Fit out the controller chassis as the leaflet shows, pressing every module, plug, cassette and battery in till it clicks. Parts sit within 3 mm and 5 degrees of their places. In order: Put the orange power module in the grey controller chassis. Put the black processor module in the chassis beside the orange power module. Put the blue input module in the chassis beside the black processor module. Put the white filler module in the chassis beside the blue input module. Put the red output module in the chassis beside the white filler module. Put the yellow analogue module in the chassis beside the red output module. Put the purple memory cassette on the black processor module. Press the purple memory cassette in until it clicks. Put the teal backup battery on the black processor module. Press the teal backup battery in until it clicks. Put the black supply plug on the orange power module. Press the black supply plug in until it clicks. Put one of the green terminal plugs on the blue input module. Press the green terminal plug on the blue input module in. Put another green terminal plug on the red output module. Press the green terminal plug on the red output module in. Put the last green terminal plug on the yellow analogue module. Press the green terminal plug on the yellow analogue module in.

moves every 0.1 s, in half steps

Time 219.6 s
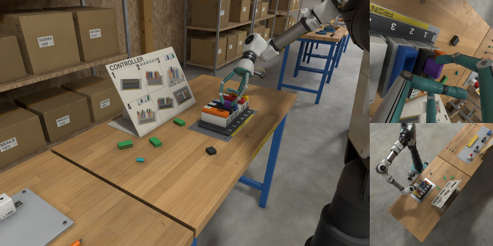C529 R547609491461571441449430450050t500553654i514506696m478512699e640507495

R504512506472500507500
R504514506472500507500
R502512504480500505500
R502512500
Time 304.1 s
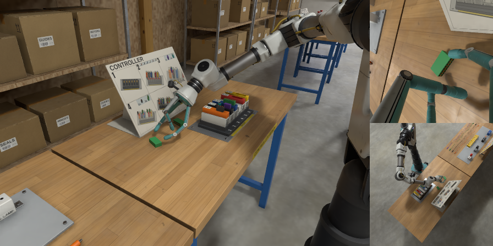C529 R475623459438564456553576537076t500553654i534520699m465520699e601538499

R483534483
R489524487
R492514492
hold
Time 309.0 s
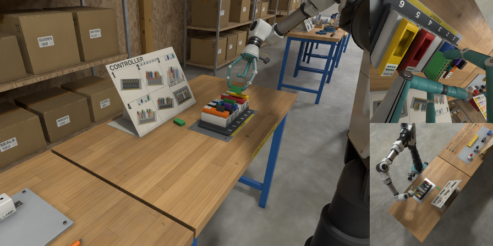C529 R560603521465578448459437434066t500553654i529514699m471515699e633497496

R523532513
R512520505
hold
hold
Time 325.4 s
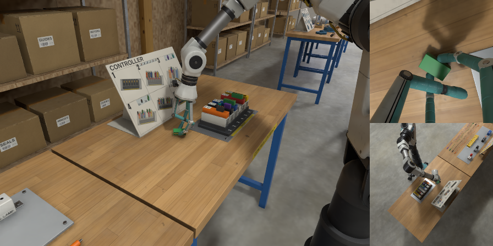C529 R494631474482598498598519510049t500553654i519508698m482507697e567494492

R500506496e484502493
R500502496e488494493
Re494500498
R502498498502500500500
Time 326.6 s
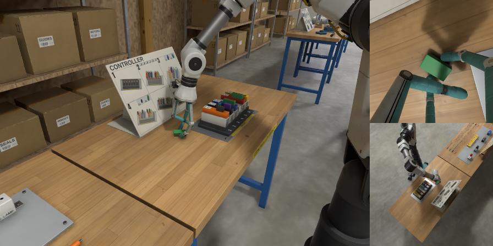C529 R494632474482598499598518510059t500553654i524512697m476511697e564492490

Ri499502502m501502502
Rm502501502
Ri499500501
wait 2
R504476498
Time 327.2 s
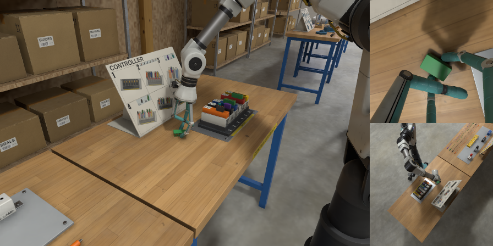C529 R494632474482598499598518510058t500553654i524513699m477513699e564492490

R506454500500500502500
R516426507499500512500
R527414513497500524500e622482538
R539420520496500540500
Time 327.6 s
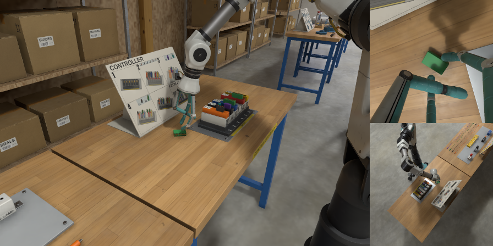C529 R495622475476597499596524510058t500553654i523513699m477513699e574487492

R543440522493500552500
R535472514493500554500
R520500503494500548500
R506518492496500530500
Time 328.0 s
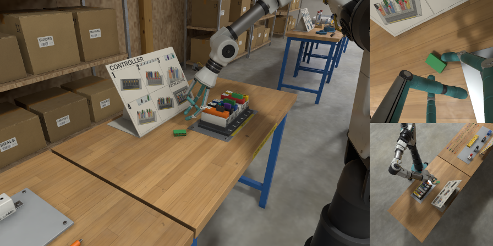C529 R499614479448585495585552509058t500553654i524513699m477513699e603494500

R497524488
R495518488500500504500e500524504
hold
hold
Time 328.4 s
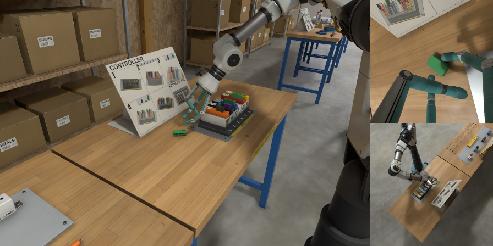C529 R498617478443582494581557508058t500553654i524513699m477513699e605499500

hold
hold
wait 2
R502500492
R503500490
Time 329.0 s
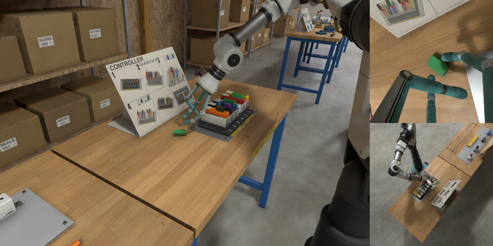C529 R498617478443582494581557508058t500553654i524513699m477513699e605499500

hold
hold
hold
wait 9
R497512488
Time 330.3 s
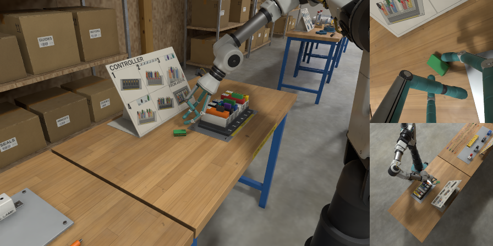C529 R498618478443582494581557508058t500553654i524513699m477513699e604499500

R493526482
R487542477502498500500
R483548477
R483546479
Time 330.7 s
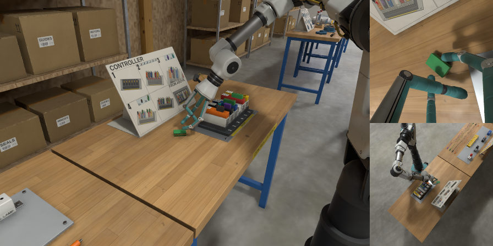C529 R496624475443582494581557509058t500553654i524513699m477513699e598502501

R487540483
R491528489
R494518494e468498496
Re478492497
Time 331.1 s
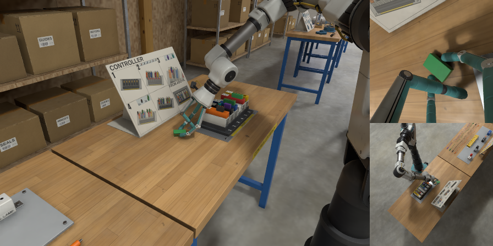C529 R494630474443582494581557509058t500553654i524513699m477513699e593505500

hold
hold
hold
Ri494497500m505498501
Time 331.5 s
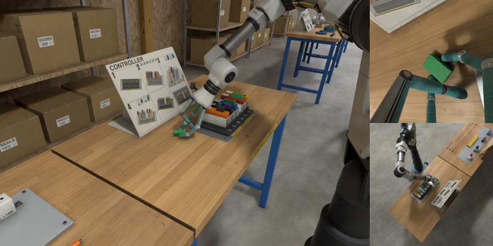C529 R494630474443582494581557509058t500553654i524513699m477513699e592505500

Ri489494497m511494497
Ri489494497
Ri489495497m511494497
Ri488497496m512496496
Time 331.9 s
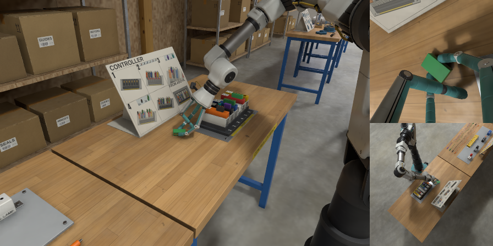C529 R494630474443582494581557509049t500553654i518508698m482508698e592505500

Rm512498496
Ri489498497
Rm512499497
hold
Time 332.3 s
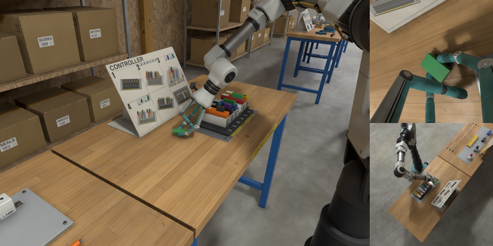C529 R494630474443582494581557509049t500553654i518507698m482507698e592505500

hold
R502482494
R502462494
R502436494
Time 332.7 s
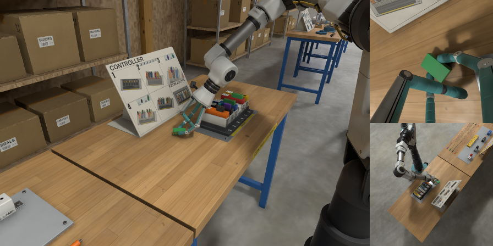C529 R494628474443582494581557509049t500553654i518507698m482508698e593503500

R502426494500500498500
R500446494500500494500e485436487
R498482494501500490500e455448484
R498524494e448482489
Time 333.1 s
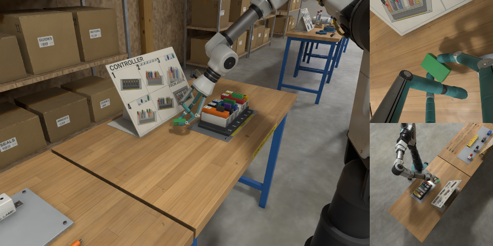C529 R494619474445583494583555509049t500553654i518507698m482508698e592494499

R500550494e454516496
R504552494e474532503
R504540494e484530503
R502526494e488522501
